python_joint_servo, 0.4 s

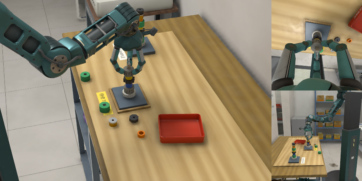R joints -84 30 73 27 -73 137, 87 519 146, 0 0 -100, 59 -81 0, 32, tips 0 -24 153, 21 12 153, -21 12 152. Torso joints 817. Base. Camera 878 -333 962, -52 59 -62, 75 67 0
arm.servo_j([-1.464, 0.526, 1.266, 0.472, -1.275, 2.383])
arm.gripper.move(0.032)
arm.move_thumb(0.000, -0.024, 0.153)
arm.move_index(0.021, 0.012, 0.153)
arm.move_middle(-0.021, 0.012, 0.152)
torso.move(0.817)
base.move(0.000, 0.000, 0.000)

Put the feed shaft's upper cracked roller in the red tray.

arm.servo_j([-1.465, 0.526, 1.293, 0.468, -1.298, 2.397])
arm.gripper.move(0.017)
arm.move_thumb(0.000, -0.020, 0.151)
arm.move_index(0.015, 0.008, 0.151)
arm.move_middle(-0.017, 0.010, 0.151)
